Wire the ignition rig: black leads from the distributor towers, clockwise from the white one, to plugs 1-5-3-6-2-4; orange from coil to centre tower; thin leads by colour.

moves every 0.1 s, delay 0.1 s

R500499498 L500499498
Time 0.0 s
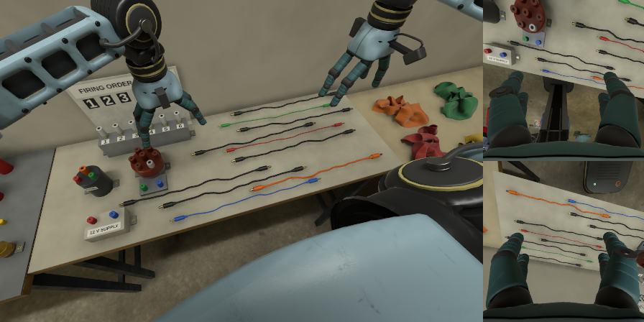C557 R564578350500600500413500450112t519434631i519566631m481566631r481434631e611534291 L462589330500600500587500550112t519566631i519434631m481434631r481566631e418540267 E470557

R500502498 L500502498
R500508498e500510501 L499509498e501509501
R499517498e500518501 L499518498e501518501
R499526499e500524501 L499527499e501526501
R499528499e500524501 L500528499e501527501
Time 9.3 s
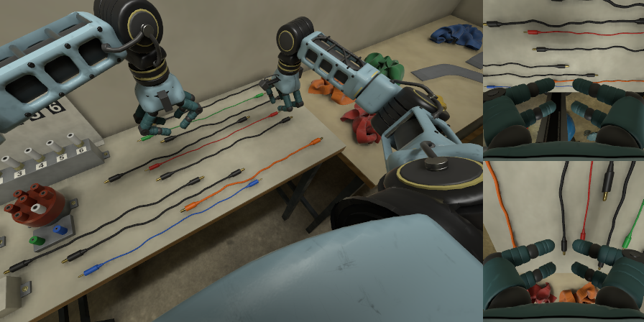C557 R533620379500600500449500586020t519482609i519518609m481518609r481482609e581574320 L464590330504600500586497551020t519518609i519482609m481482609r481519609e418541267 E470557

L563506501500489465500e499510500
L578498503499483455500e498514500
L586486505496476446500e496520500
L586470510491469440500e495522499
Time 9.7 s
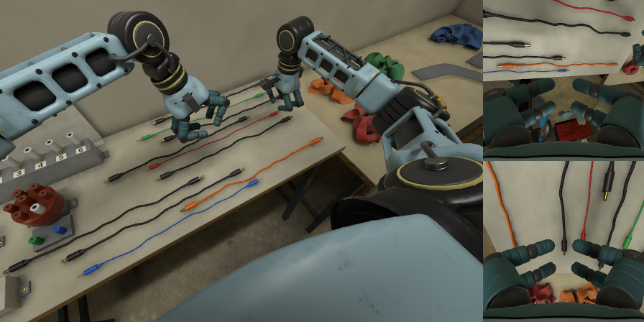C557 R533619379500600500449500586020t519482609i519518609m481518609r481482609e581573320 L487591331543590503570465562021t519518609i519482609m481482609r481519609e418543267 E470557

L575457519485462436500e494524497
Re498503501 L556450529478456435500e497525496
L532451541472452437500e496527497
L507462549467450441500e496527496
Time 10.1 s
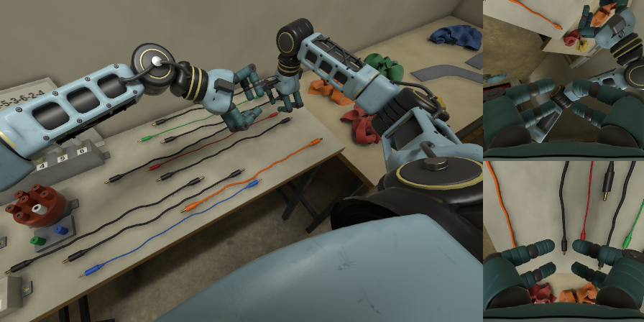C557 R533620379500600500449500586020t519482609i519518609m481518609r481482609e581573320 L513577339588542522502451587021t519518609i519482609m481482609r481519609e417551266 E470557

L485478552464450447500e497526496
L471497548464453454500
L464513540466458462500
L465522530470464470500
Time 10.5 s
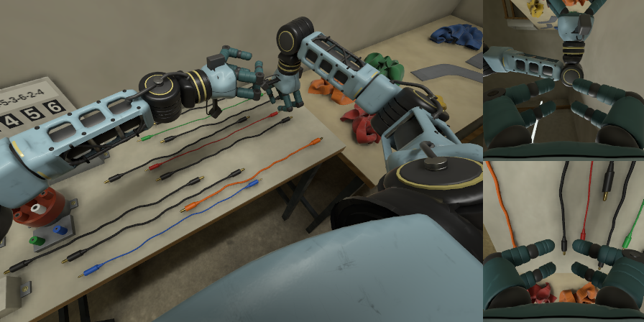C557 R533620379500600500449500586020t519482609i519518609m481518609r481482609e581574320 L509569357578508562438507578021t519518609i519482609m481482609r481519609e415558265 E470557

L470524520475472479500e500514497
L479519511483481486500e501509499
L488512504490489493500e501507499
Le501502500
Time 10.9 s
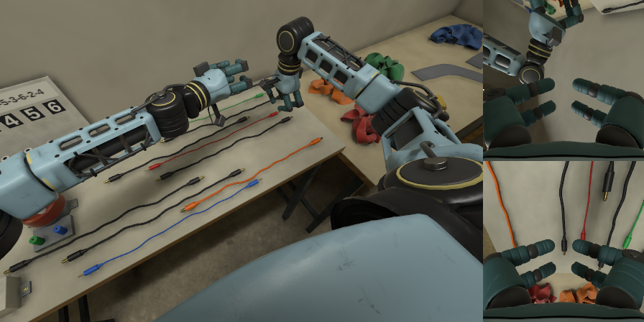C557 R533620379500600500449500586020t519482609i519518609m481518609r481481609e581574320 L499577365558511581424543549021t519518609i519482609m481482609r481519609e415563264 E470557

hold
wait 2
L499499499
L494498502498497497500
L483495509493491491500
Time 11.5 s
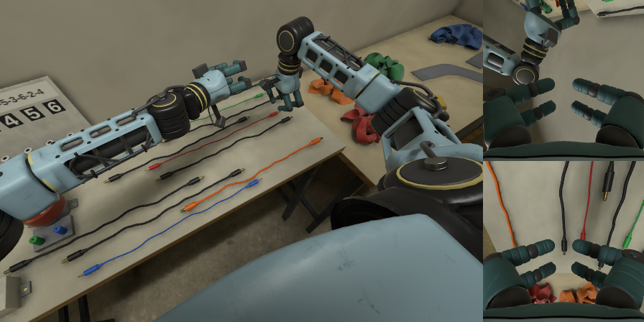C557 R533620379500600500449500586020t519482609i519518609m481518609r481481609e581574320 L498577365556512582423545546021t519518609i519482609m481482609r481519609e415564264 E470557

L469493516485482483500
L453494521477473474500
L442500520469465467500e498497499
L434516512460459462500
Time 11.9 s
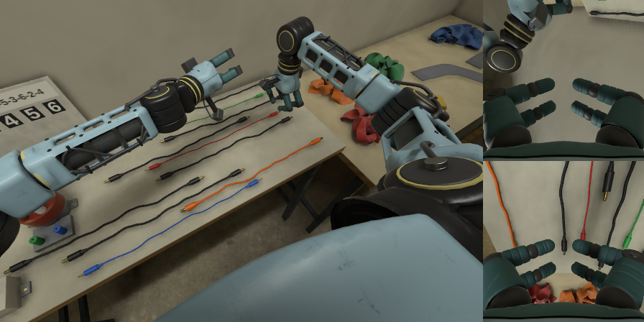C557 R533620379500600500449500586020t519482609i519518609m481518609r481482609e581574320 L489576370543516589426563525021t519518609i519482609m481482609r481519609e414562264 E470557

L431544497450452459500
L433571477443446460500e506507502
L443586453439443464500e509511503
L458583433438445471500
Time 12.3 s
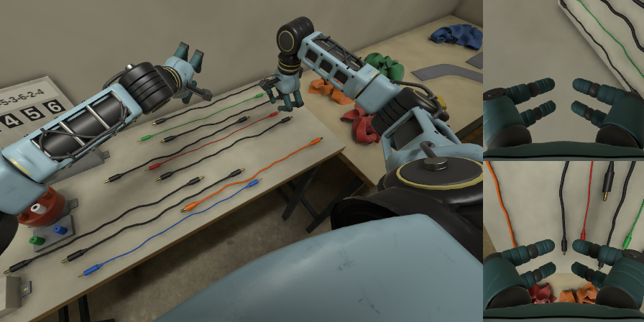C557 R533620379500600500449500586020t519482609i519518609m481518609r481482609e581574320 L465589372510552585469582453021t519518609i519482609m481482609r481519609e414564263 E470557

L473569421440451477500
L486550419446460483500
L494532428455469489500
L498518445466478493500
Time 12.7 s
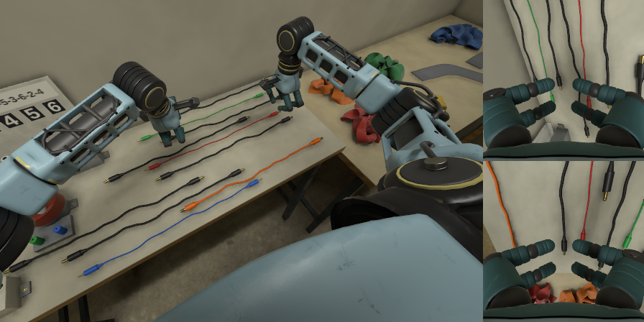C557 R533620379500600500449500586020t519482609i519518609m481518609r481482609e581574320 L453615347497595532532531411021t519518609i519482609m481482609r481519609e416568263 E470557

L500508465478487497500
L500503482
L500501492495498500500
L500500497
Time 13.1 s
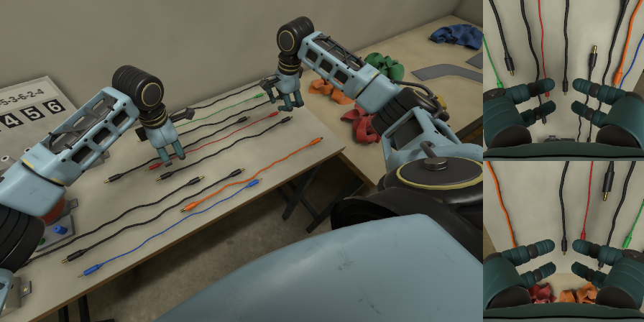C557 R533620379500600500449500586020t519482609i519518609m481518609r481482609e581574320 L453619332500600502551501414021t519518609i519482609m481482609r481519609e418570263 E470557

hold
hold
E504500
E524500
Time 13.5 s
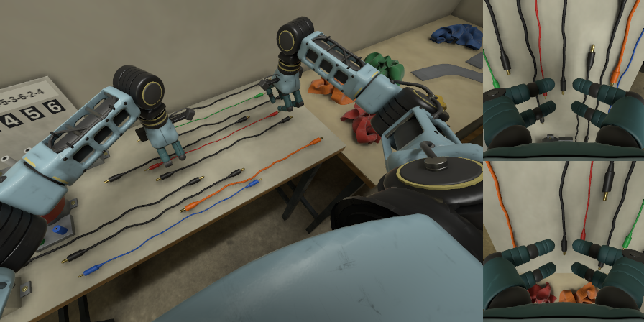C557 R533620379500600500449500586020t519482609i519518609m481518609r481482609e581574320 L453620332500600500551500414021t519518609i519482609m481482609r481519609e418570263 E470557

E555500
E585500
E601500
E595500
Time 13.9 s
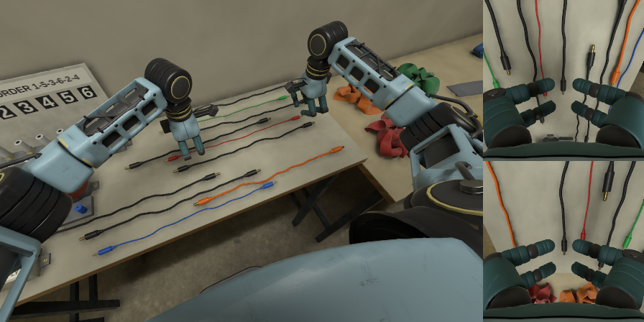C557 R558620371500600500465500593020t519482609i519518609m481518609r481481609e595574305 L471620339500600500536500407021t519518609i519482609m481482609r481519609e425570277 E480557

E569500
hold
hold
hold
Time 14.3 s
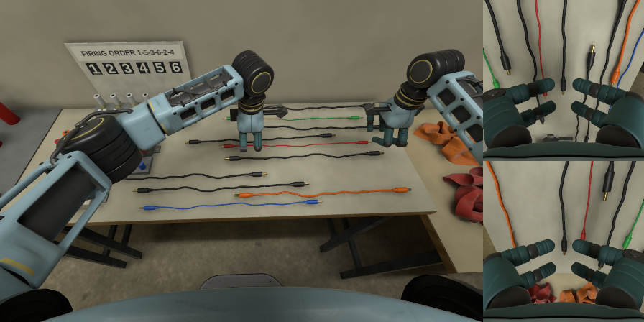C557 R601620345500600500497500600020t519482609i519518609m481518609r481481609e614574270 L508620343500600500503500400021t519518609i519482609m481482609r481519609e444570300 E499557

hold
hold
hold
R499503499 L498504499
R499509499 L498509499
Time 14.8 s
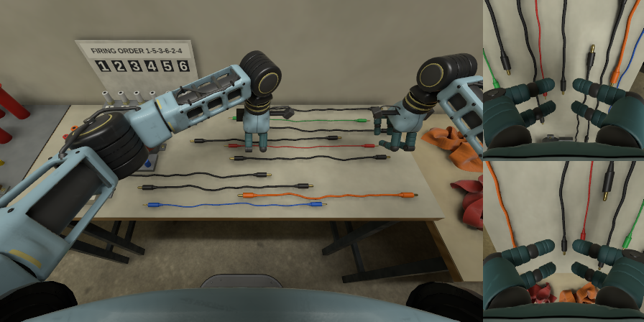C557 R603620343500600500499500600020t519482609i519518609m481518609r481482609e615574268 L510620343500600500501500400021t519518609i519482609m481482609r481519609e446570301 E500557

R499518499 L498518499
R499525498 L499525499500501499500
R499528498501501499500 L499528499
R499526498 L499526498
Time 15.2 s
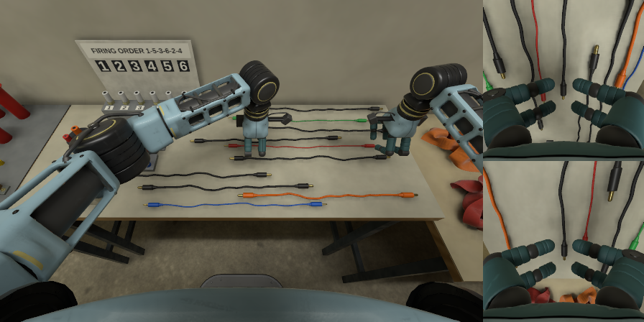C557 R603626343500600500499500600020t519482609i519518609m481518609r481482609e614575267 L510626343500600500501500400021t519518609i519482609m481482609r481519609e446573300 E500557

R499519499 L499519499e503505498
R499512499500500500500 L499513498e502502499
R499506499
L499502499
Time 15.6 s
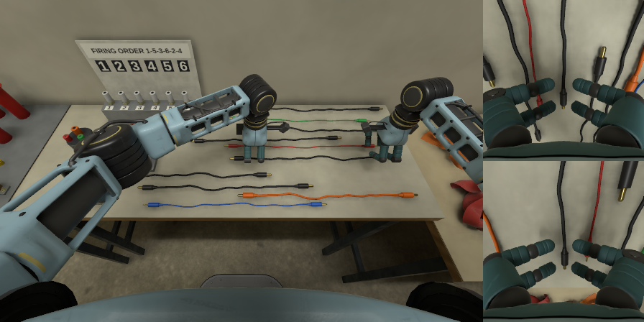C557 R603633343500600500500500600020t519482609i519518609m481518609r481482609e614578266 L510633342500600500500500400021t519518609i519482609m481482609r481519609e446575299 E500557

L499500499
hold
hold
R499504499t500502499i500497499m500497499r500503499 L498505499t500498498i500504498m500504498r500497498
R499510498500499500500t500509494i500487492m500487492r500513492 L498511499t500491494i500513491m500513491r500487491
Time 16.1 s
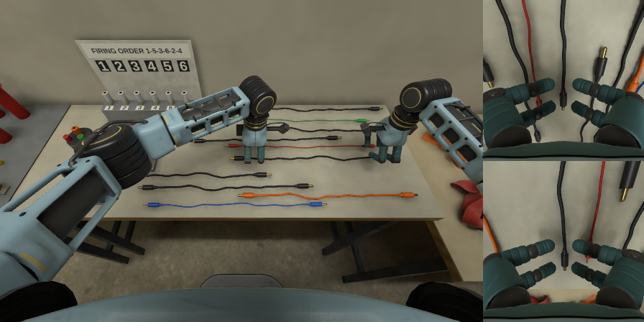C557 R603634343500600500500500600020t519482609i519518609m481518609r481482609e613578267 L510633343500600500500500400021t519518609i519482609m481482609r481519609e446575299 E500557

R499518498t500503498i500495498m500495498r500505498 L498518499t500496498i500506497m500506497r500494497
R499522497500498500500t500510494i500486491m500486491r500514491 L498522499t500491495i500514491m500514491r500486491
R499522497t500498503i500504504m500504504r500496504 L498523498t500502503i500495505m500495505r500504505
R499519498i500505505m500505505r500495505 L498520498i500494505m500494505
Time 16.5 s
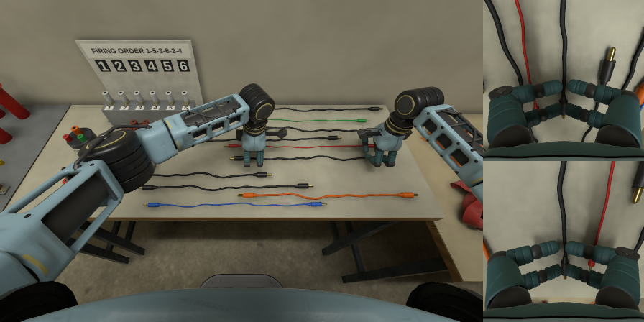C557 R603640343500600500498500600002t519490605i519508603m481508603r481492603e613580266 L509640343500600500500500400001t519511605i519493603m481493603r481507603e447577298 E500557

R499513499501500500500t500495504 L498514499
R499509499 L499509499
Ri500502501m500502501
hold
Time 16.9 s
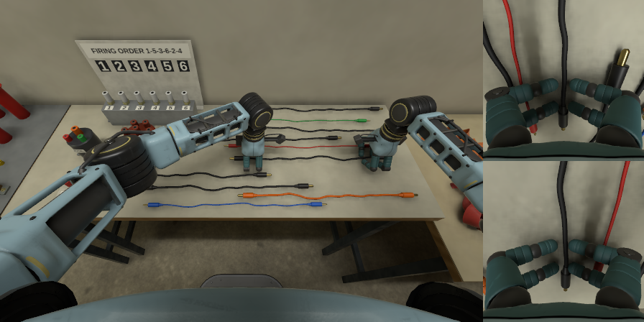C557 R603645342500600500498500600012t519486609i519514609m481514609r481486609e612581266 L509645343500600500500500400013t519515609i519486609m481486609r481514609e448580297 E500557

L499501499
Rt500499500r500499500 Lm500499501r500502501
Lt500501501i500499501
Rt500504501i500495501m500496501r500504501 Lt500496501i500504501m500504501r500496501
hold
Rt500505500i500495500m500495500 Lt500495500i500505500m500505500r500495500
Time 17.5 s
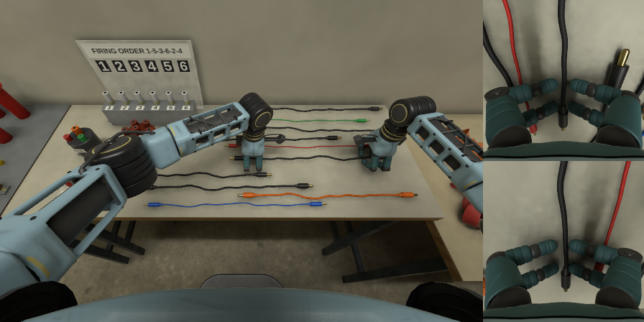C557 R603645343500600501498499600012t519486609i519514609m481514609r481486609e612582267 L509645343500600500500500400012t519514609i519486609m481486609r481514609e448580297 E500557

Rt500505500i500495500m500495500r500505500 Lt500495500i500505500m500505500r500495500
Rt500505500i500495500m500495500r500505500 Lt500495500i500505500m500505500r500495500
Rt500505500i500495500m500495500r500505500 Lt500495500i500505500m500505500r500495500
Rt500500499i500499499m500499499r500503499 Lt500499499i500501499m500501499r500499499
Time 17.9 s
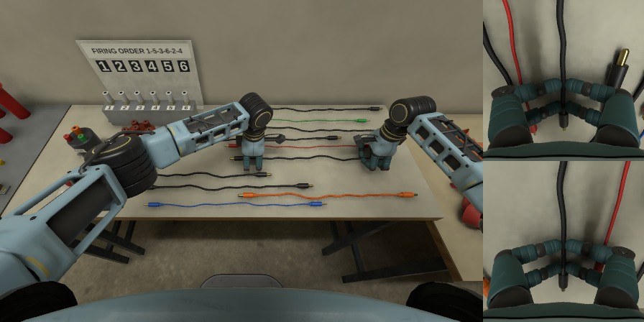C557 R603645343500600501498499600002t519491610i519510610m481510610r481491610e612582267 L509645343500600500500500400002t519509610i519490610m481490609r481509609e448580297 E500557

Rt500505496i500493495m500493495r500506495 Lt500495496i500507495m500507495r500494495
Rt500508493i500488490m500488490r500512490 Lt500492494i500512491m500512491r500488491
Rt500511491i500484487m500485487r500515487 Lt500489492i500515488m500515488r500485488
Rm500485488r500515488 Lt500490492
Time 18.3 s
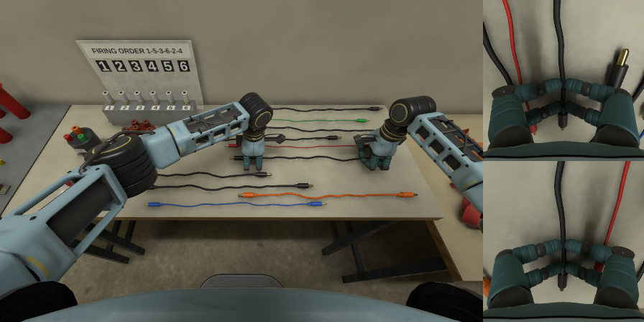C557 R603645343500600501498499600001t519491609i519509610m481509609r481491609e612582267 L509645343501600500500500400001t519508609i519491609m481491609r481509609e448580297 E500557

Ri500485488
Rt500510492 L499501499500500501500m500512490r500487490
hold
hold
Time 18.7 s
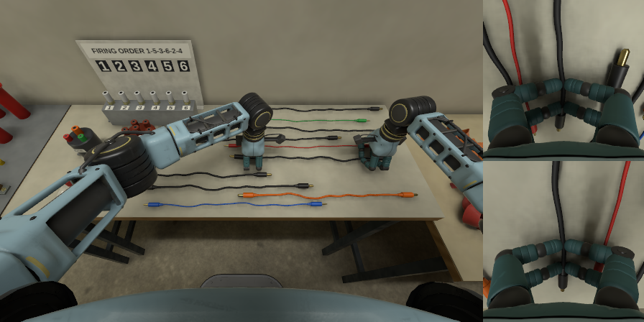C557 R603645343500600501498499600001t519492609i519509609m481509609r481492609e612582267 L509645343501600500500500400001t519508609i519491609m481493608r481507608e448580297 E500557

hold
hold
hold
hold
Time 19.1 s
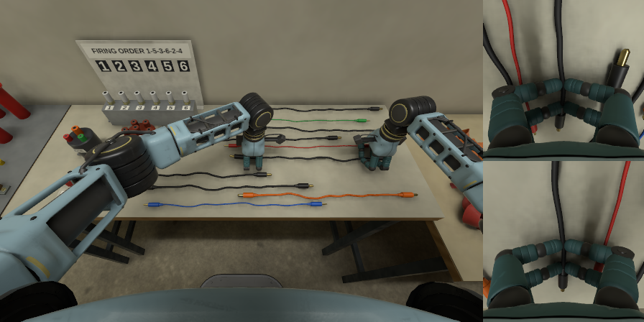C557 R603645343500600501498499600001t519492609i519509609m481509609r481492609e612582267 L509645343500600500500500400001t519508609i519491609m481493608r481507608e448580297 E500557

hold
R499495499 L499495499
R498487499 L499488499
R495474498500502502500 L500473498500499501500
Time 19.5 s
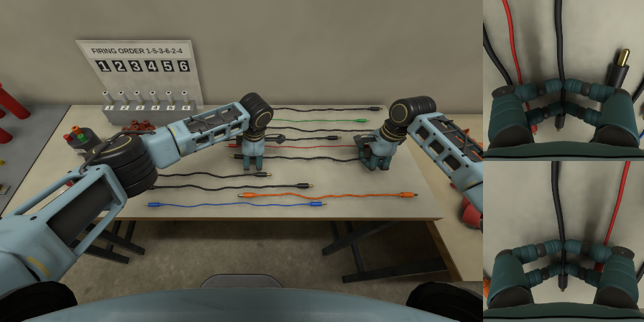C557 R603645343500600500498500600001t519492609i519509609m481509609r481492609e612581266 L509645343500600500500500400001t519508609i519491609m481493608r481507608e448579297 E500557

R490464496500505504500 L500462496500498501500
R477464494500510508500 L500464493500497503500t500493495i500511492m500509493r500491493
R464470493501514511500 L498475492500497504500t500492494i500513491m500510492r500490492
R451476494501516514500 L494489491500497505500t500491493i500514490m500511491r500489491
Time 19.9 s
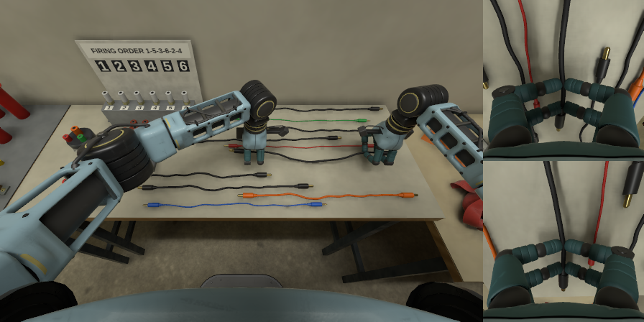C557 R600635342496600501503499600001t519492609i519509609m481509609r481492609e614579265 L509634342499600500502500400001t519508609i519491609m481493608r481507608e446576298 E500557

R443479495502517515500 L490499491500497505500i500514489m500512490r500488490e496497501
R438479495503517516500 L487506490500497505500
R436479495504517515500 L484509489499497505500t500492494i500513491m500510492r500490492
R436480494504517515500e496509498 L481510490499498504500t500494496i500509494m500506495r500494495
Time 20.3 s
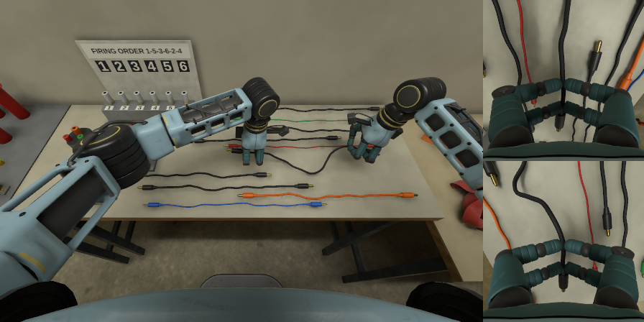C557 R581627340480598506523499597001t519492609i519509609m481509609r481492609e613581264 L507633339493600500506501400001t519508609i519491609m481493608r481507608e445575299 E500557

R436480494505517514500 L478509492499498504500t500495497i500508495m500505496r500494496
R436480493505517514500 L472507494500498504500r500494496
R436480492506517513500 L467505496500498504500
R436480490506518513500 L458502498500498503500
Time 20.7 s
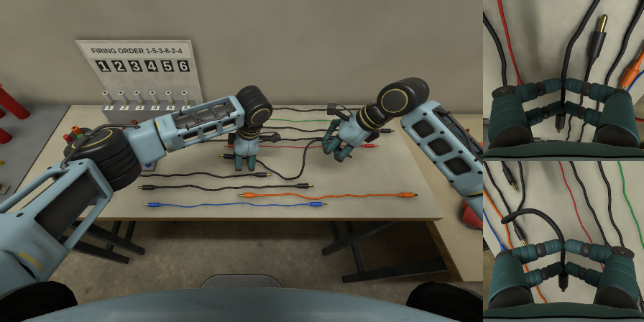C557 R559620339467593517543499590001t519492609i519509609m481509609r481492609e612584263 L500636336488599499508500400002t519508610i519490609m481493609r481507609e440577298 E500557

R436480489507518512500 L452499501499498502500
R436481487508518512500 L445497502499497501500e458496494
R436483486509517511500 L440496502500496501500t500494496i500510494m500507495r500493495
R435486486510515512500 L436497497500494501500
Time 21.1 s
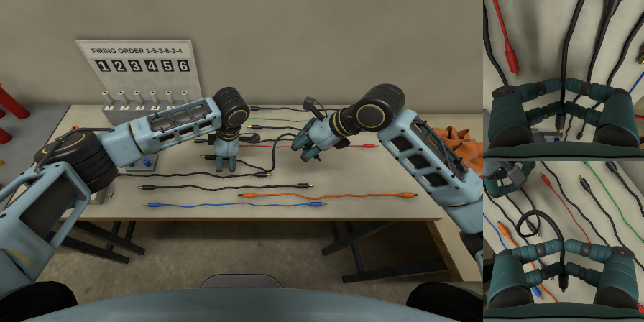C557 R538613336459586532561499579001t519492609i519509609m481509609r481492609e607590263 L485636337485599498511500401002t519508610i519490609m481493609r481507609e428578297 E500557

R435489486512513513500 L436498491500493501500t500493495i500511493m500508494r500491494
R436494487514509515500 L437501482499490501500t500492494i500512491m500510493r500490493
R439499489516505516500 L441503475499488501500t500491493i500513490m500511491r500489491
R445502491517501516500 L447500469500486497500t500490492i500515488m500512490r500488490
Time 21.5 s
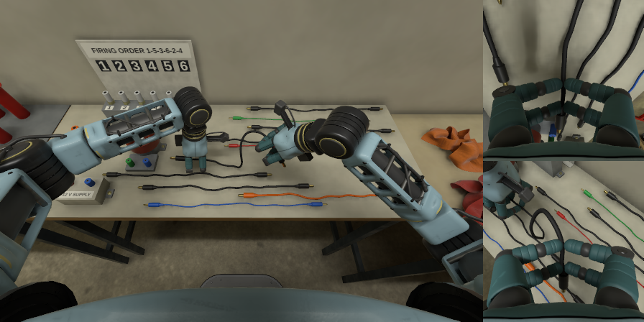C557 R516609332454574550573499568001t519492609i519509609m481509609r481492609e598599264 L463636335485599498519500402001t519508610i519491610m481493609r481507609e410576290 E500557

R453504492517498515500 L454496467502485493500e449489460
R464503493515496513500 L464489469504485488500
R475502494512494511500 L474484473506486485500r500487490
R484501496509493509500 L482480477507488482500
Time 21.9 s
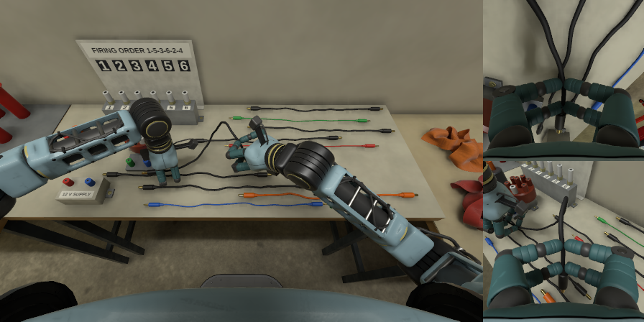C557 R498609330443554562573500568001t519492609i519509609m481509609r481492609e590607258 L447635324492600498535501406001t519508609i519491609m481493608r481507608e392573277 E500557

R491500497508493508500 L488478480508490481500
R495499498506494507500 L491476483509491481500
R497498498505494506500 L493476484510492481500
R499497499504494505500 L494477486510493481500
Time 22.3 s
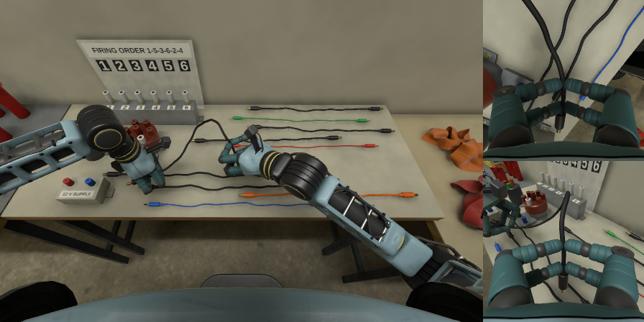C557 R493609329433542561567500574001t519492609i519509609m481509609r481492609e591608255 L442627318513599508547501412001t519508609i519491609m481493608r481507608e380565260 E500557

R499497499504494505500e512491503 L493479487511494480500
R500497499504495504500 L493480488511496480500
R500498498504495504500 L492481488512497480500
R500498497503496504500 L491482488512498480500t500491493i500513490m500511491r500489491
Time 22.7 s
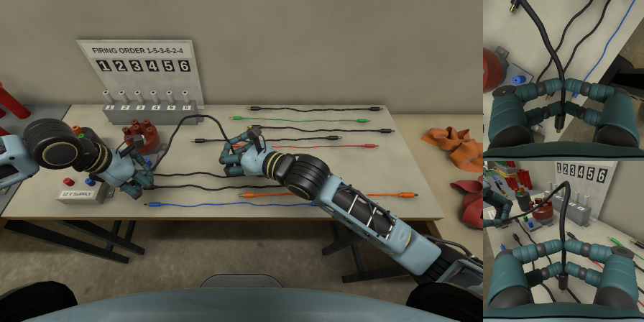C557 R492608329427535559562500578001t519492609i519509609m481509609r481492609e595606255 L440620314534591522554500416001t519508609i519491609m481493608r481507608e374552244 E500557

R500497498502496504500 L490483489513498480500i500514488m500512490r500488490
R499497498502496503500 L489484491513498481500t500490492i500515488
R500497498502496502500 L488486492513499481500
R500498498502497502500 L488488493513499482500t500491493i500513490m500511491r500489491
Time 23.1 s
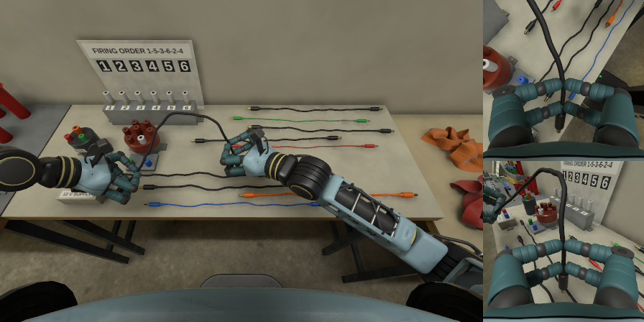C557 R492608329422530556558500581001t519492609i519509609m481509609r481492609e597604256 L437614310554577535556499417001t519508609i519491609m481493608r481507608e374540229 E500557

R500498498501497502500 L489489494512500483500i500514489m500511490r500488490
R500498498501498502500 L491491495510500486500t500493495i500511493m500508494r500491494
R500499499501498501500 L494492496508501488500t500495497i500508495m500505496r500494496
R501499499 L497495497506501491500
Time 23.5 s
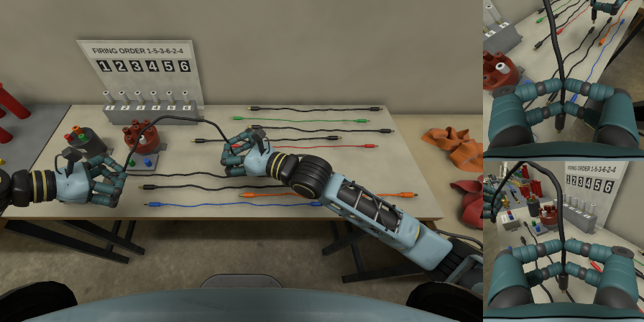C557 R491607328420527553555500583001t519492609i519509609m481509609r481492609e599602257 L433610309567559545556500417001t519508609i519491609m481493608r481507609e376540220 E500557

R501499499 L498496498504501494500e501511492
Lt500495496
hold
hold
